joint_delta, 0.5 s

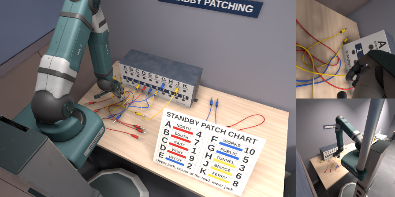R joints -5 50 138 -43 -32, 435 29 135, 7 -32 -95, 86 51 -11, 15, tips 17 26 106, 17 68 107, 6 44 74. Torso joints 792. Base. Camera -154 -431 963, 58 30 -76, 41 -91 -5

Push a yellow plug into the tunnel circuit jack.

R532721440261523501t500500500i500500500m499500500 B500500500
